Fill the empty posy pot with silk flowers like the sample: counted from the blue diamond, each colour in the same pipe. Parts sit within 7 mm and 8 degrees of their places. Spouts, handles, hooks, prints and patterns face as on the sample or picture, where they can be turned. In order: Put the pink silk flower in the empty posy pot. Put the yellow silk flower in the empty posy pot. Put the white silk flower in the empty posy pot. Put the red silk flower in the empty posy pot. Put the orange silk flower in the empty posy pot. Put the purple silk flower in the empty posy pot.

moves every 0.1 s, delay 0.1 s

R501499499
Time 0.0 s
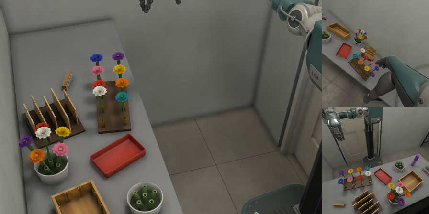C545 R504729595501600500408501462096t515488623i521606624m504606625r487607622l472604602e582724644

B500500503
B500502512
B500504525
B499505538
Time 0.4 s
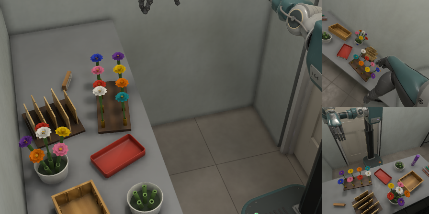C545 R503729592501600500408501460096t515488623i521606624m504606625r487607622l472604602e581724643

B499507549
B499508558
B499509566
B499510572
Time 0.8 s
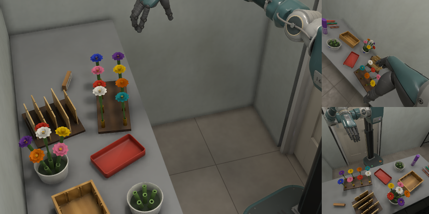C545 R497729565501600500416501446096t515488623i521606624m504606625r487607622l472604602e568724631

B498511575
B498511576
B498511576
B499510574
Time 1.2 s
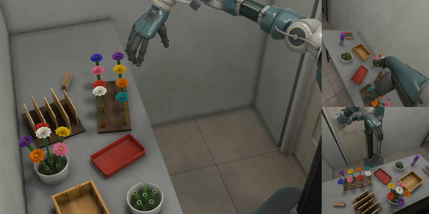C545 R497729526501600500430501428096t515488623i521606624m504606625r487607622l472604602e551724606

B499509569
B499508563
B499508554
B499507544
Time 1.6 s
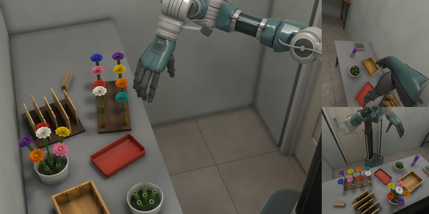C545 R504729492501600501446501416096t515488623i521606624m504606625r487607622l472604602e541724581

B499505533
B499503522
hold
hold
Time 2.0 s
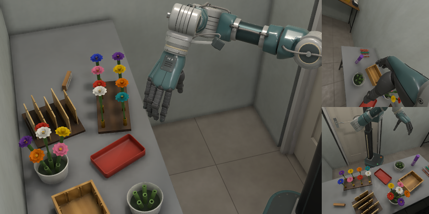C545 R510729478501600501454501411096t515488623i521606624m504606625r487607622l472604602e538724567

hold
hold
hold
R495502509500501501500t500502501i500498501m500498500r500498500l500499501
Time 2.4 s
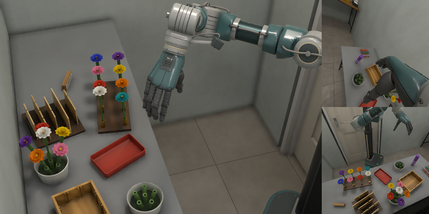C545 R509729478501600500454501411096t515488623i521606624m504606625r487607622l472604602e538724567

R486506519500502501500t500507501i500493501m500492500r500492500l500495503
R474513524501504500500t500505501i500495501m500499500r500494500l500496502
R466515529502506501500t500520504i500489503m500493501r500493500l500494503
R463516532502507502500t500504500i500497500m500497500r500498500l500499500
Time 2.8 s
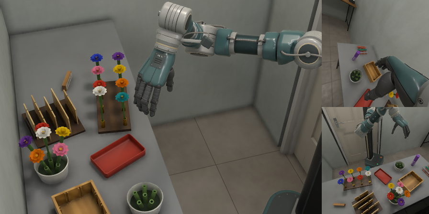C545 R501733486500600501450501413092t515494624i521600625m504602625r488600622l472599605e536739561

R462517533501507503500i500497500r500497500l500499500
R462517535501507503500i500503498m500497499
R463518537502507502500
R465518538502507502500m500498500r500499500
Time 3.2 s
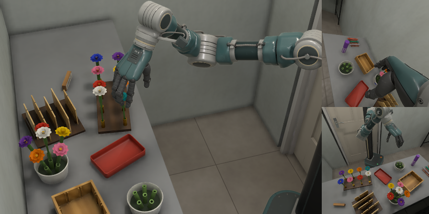C545 R484740500497600502441500419082t515498624i521593628m504597625r488597622l473594607e538749560

R467519539502507503500i500505498e505509506
R469519541502507503500t500506501i500507498m500498500
R471519543502507503500t500522501i500498500m500494500
R473519544502507503500t500499500i500507498m500501500
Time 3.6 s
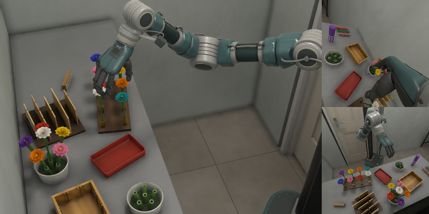C545 R469748518495600505433500425080t515500625i521596627m504595625r488596622l473593608e540753562

R475518545502507502500t500494499i500504498m500502500
R477518546501507502500
R479519547501506503500
R481519548502507503500
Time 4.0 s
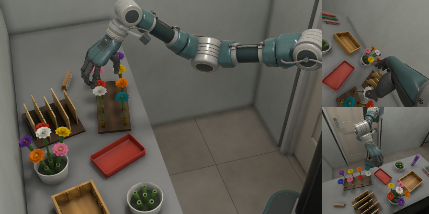C545 R458757537492600506426499432082t515499624i521595627m504596625r488596622l473593608e542756563

R483518549502507503500
R486519549502507502500t500504501i500506498m500499500
R488519549502507502500t500516501i500501500m500496500
R490519550502507503500t501525500i500495501m500493500
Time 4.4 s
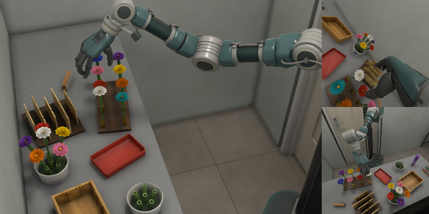C545 R450766558491599509420498440081t515500625i520596627m504595625r488596622l473593608e543757565

R492520550502507503500t501520500i500495501
R494521546502506502500t500486499i501503498m500504500
R496519540501505502500m500506500
R498517528501504502500t499480499i500504498
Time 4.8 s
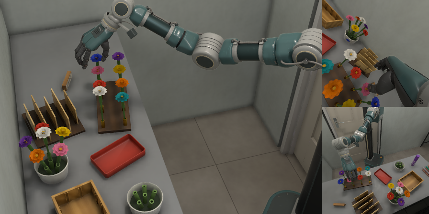C545 R446775579489599512415497448067t516511626i521594627m504592625r488596622l473594607e544756568

R500514517
R501508508501501501500i500499500
hold
hold
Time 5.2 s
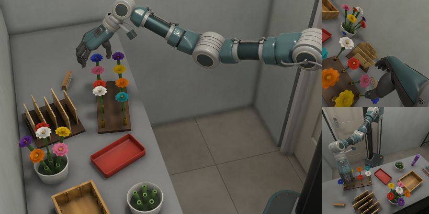C545 R445780586488598513413495451083t515498624i521596626m504596625r488596622l473594607e545756569

R502499499
hold
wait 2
R503498500
hold
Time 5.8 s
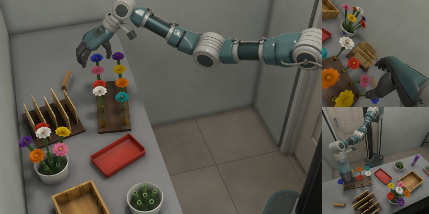C545 R445780586487598513413495451083t515498624i521596626m504596625r488596622l473594607e545756569

R503499499
hold
hold
R502514502t500505500i500496500m500495500r500495500l499494502
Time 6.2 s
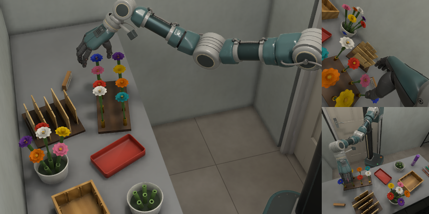C545 R446780586487598513413495451083t515498624i521596626m504596625r488596622l473594607e545757569

R502528504500501500500t500511500i500491500m500489500r500489500l499488502
R502533502t500512500i500490500m500488500r500488500l500487501
R501529500t500511500i500490500m500488500r500488500
R502526499t500511500i500490500m500488500r500488500l500492499
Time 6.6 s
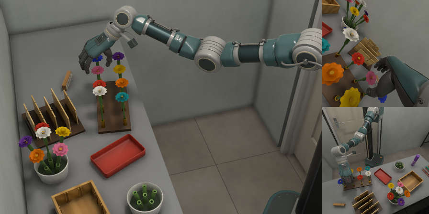C545 R446791587488598513413496451062t515508624i521586626m504585625r488585622l473580610e547760569

R502523499t500510500i500490500m500488500r500488500l500489500
R502517499t500510500i500489500m500488500r500488500l500488500
R502511499t500510500i500487500m500488500r500488500l500488500
R502507499t500510500i500486500m500488500r500488500
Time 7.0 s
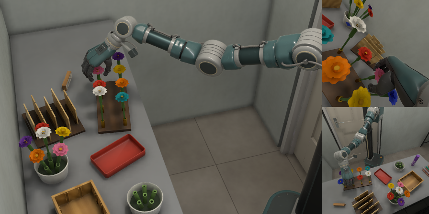C545 R445800587488598513413496451037t515520625i521574626m504570625r488571622l473568609e548763568

R502503500t500510500i500486500m500489500r500489500l500495500
R502500500t500511500i500493500m500495500r500495500l500497500
Rt500501500i500497499m500499500r500496500
R502499499t501505498i500495498m500498499r500494500l500494500
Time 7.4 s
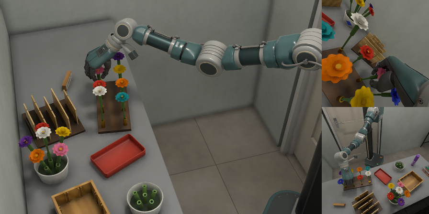C545 R446802587488598513413495451013t515532625i521560626m504559625r488560622l472561609e548763568

Rt501507497i500493498m500497499
Rt501511497i500493498m500495499r500500499l500501500
Rr500497500l500497500
R502498499t501506499m500499500
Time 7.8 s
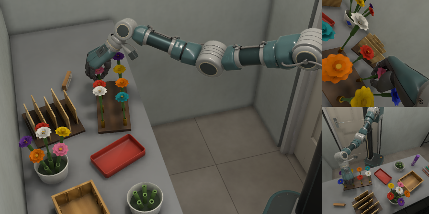C545 R446802587488598513413495451007t515535623i521557625m504556624r488555621l472558609e548764568

R502494499t501504499i499496499
R502489499t501502499
R502483500t500501499i499497499m500501500
R502479500t500501500
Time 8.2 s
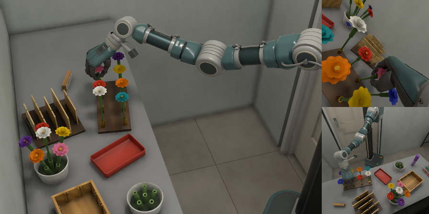C545 R445799587487598513413495451007t515534623i521557625m504556624r488552622l472554609e548763568

R502474499t500501500i500498500
R502472499
R502475499r500499500l500499500
R502480499
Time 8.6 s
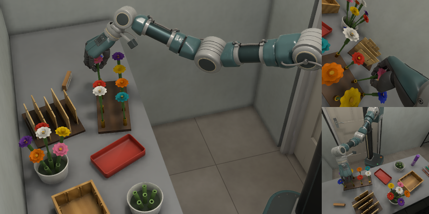C545 R445788587487598513413495451008t515533624i521557625m504556624r488552622l472554609e547760569

R502488499
Rt501502500
hold
hold
R502487500
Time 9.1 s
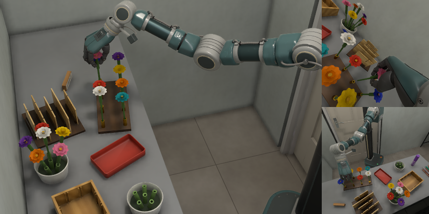C545 R445784587488598513413496451008t515533624i521557625m504556624r488551622l472553609e546758569

R502473499
R503460498
R503452497501499500500
R504447493502498500500e494471504
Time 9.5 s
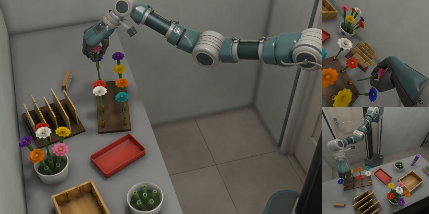C545 R446774587487598513413495451008t515533624i521557625m504556624r488551622l472553609e544754570

R507447487502496501500e495475503
R510452478502496502500e496484501
R513458469503496502500
R516469460503496501500
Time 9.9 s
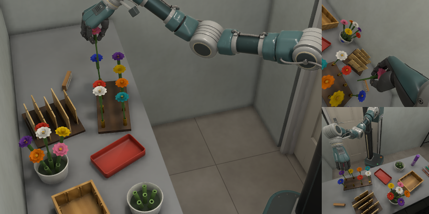C545 R448752582485598516415496447008t515533624i521557625m504556624r488551622l472553609e542745571

R518481453502495501500
R519494449502495502500
R520503449502496502500
R520510449502496501500
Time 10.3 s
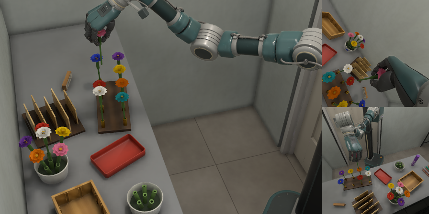C545 R454743562481596519419496442008t515533624i521557625m504556624r488551622l472553609e543749570

R520514449502496501500
R520516449502496501500e506515500
R520516450502495502500
R519515450502495502500
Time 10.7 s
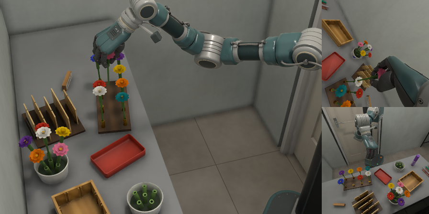C545 R462748540478595522423497437008t515533624i521557625m504556624r488551622l472553609e546757569

R519515450502496501500
R519515450503496501500
R520515450502495502500
R520514450502495502500
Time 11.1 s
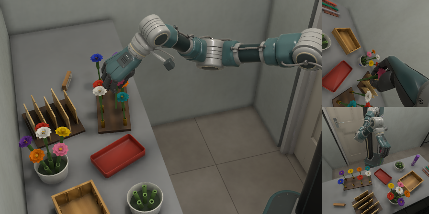C545 R470755518474593525427498432008t515533624i521557625m504556624r488551622l472553609e546759568

R519515451502496502500
R519514451502496502500
R519514450502495501500
R519514450502495501500
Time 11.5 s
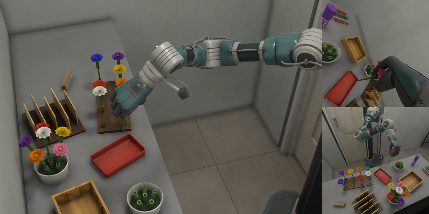C545 R478762497470591527432499427008t515533624i521557625m504556624r488551622l472553609e543756565

R519515451502496502500e487486480
R519517452502496502500e491506469
R518518452502496502500
R517519455502496501500
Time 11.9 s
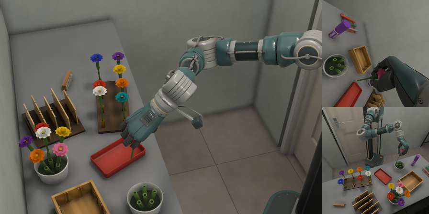C545 R486769475466589529436500423008t515533624i521557625m504556624r488551622l472553609e538751556

R515518461502496501500
R511516473
R507514485500498501500
R503509494500499501500
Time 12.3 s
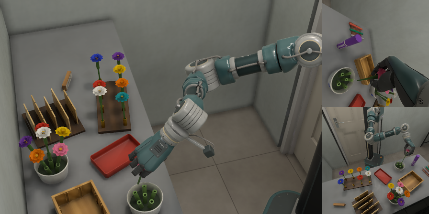C545 R492777458463588530440502420008t515533624i521557625m504556624r488551622l472553609e538760541

hold
hold
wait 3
R501499502
hold
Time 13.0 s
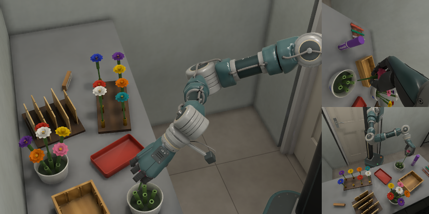C545 R492779457462588529441502419008t515533624i521557625m504556624r488551622l472553609e538761539

hold
hold
R510502497
R519506493
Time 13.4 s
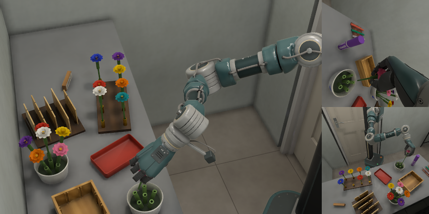C545 R492779457462588529441502419008t515533624i521557625m504556624r488551622l472553609e538761540

R525509490
R527510490
R522510492
R515509495
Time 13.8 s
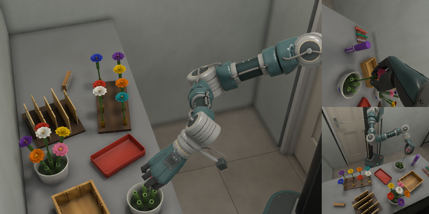C545 R501783453462588529441501419008t515533624i521557625m504556624r488551622l472553609e540765537

R506507498
R499505501
R496505502
R496505502
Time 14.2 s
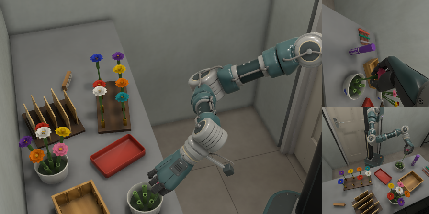C545 R504786452462588529441502419008t515533624i521557625m504556624r488551622l472553609e541767537

R496504502
R497504502
R497504502
R497504502
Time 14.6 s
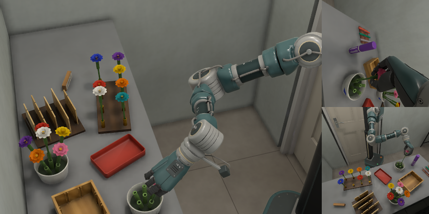C545 R502789453462588529441502419008t515533624i521557625m504556624r488551622l472553609e541767538

R499504502
R501505501
R502503501
hold
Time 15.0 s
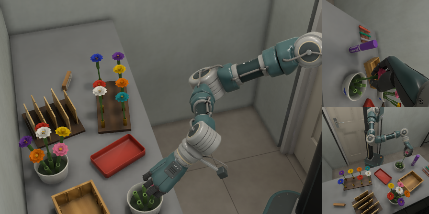C545 R501791453462588529441502419008t515533624i521557625m504556624r488551622l472553609e541767539

hold
R502503501
R501508502
R500511503
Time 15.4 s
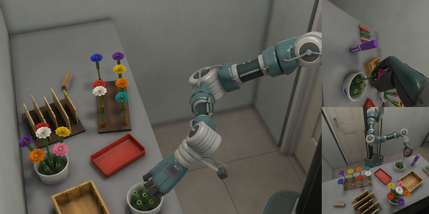C545 R501792453462588529441501419008t515533624i521557625m504556624r488551622l472553609e541767539

R499512504
R499509503
R500507502
hold
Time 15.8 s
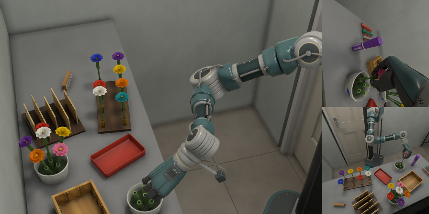C545 R500797455462588529441502419008t515533624i521557625m504556624r488551622l472553609e542768541

hold
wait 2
Rt500501500
R501498500i500499500
R502497500t500499500i500501500r500501500l500501500
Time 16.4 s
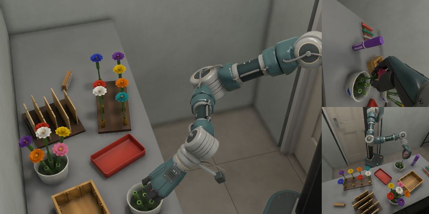C545 R500798455462588529441502419008t515533624i521557625m504556624r488551622l472553609e543769541

R502497500t500499500i500502500m500502500r500502500l500502500
R502494499t500498500i500502500m500503500r500503500l500503500
R503491499t500497500i500503500m500504500r500503500l500503500
R504489498t500494500i500507500m500507500r500507500l500507500
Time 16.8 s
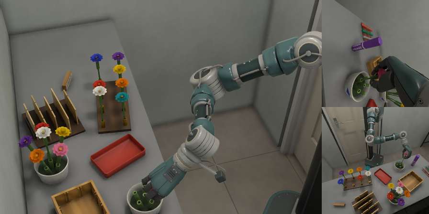C545 R500796454462588529441501419012t515531624i521559626m504558624r488553622l472556609e542769541

R504487498t500490500i500513500m500512501r500517500l500516500
R505484497t500486500i500517500m500516501r500521500l500522500
R505480497t500483500i500518500m500518501r500523500l500521500
R505474498t500482500i500518500m500519500r500516500l499520499
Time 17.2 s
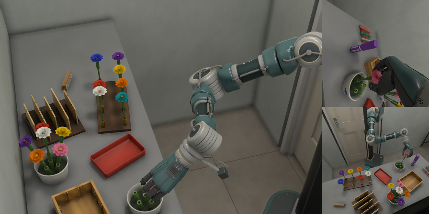C545 R502790453462588529441502419038t515520624i521573626m504573625r488572622l472574610e541768539

R505468503t500488500m500513500r500514500l501513499
R501466518499501499500
R497468533498501498500
R492477545497501498500
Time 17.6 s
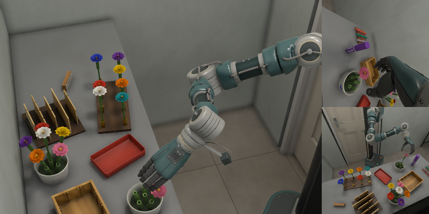C545 R502777457463588528441501420068t515505624i521588626m504588625r487588622l472591609e539763539

R489487549497501498500e499462558
R490493544498501498500e505471552
R492496536498501498500e512499532
R492500534498501498500e519524522
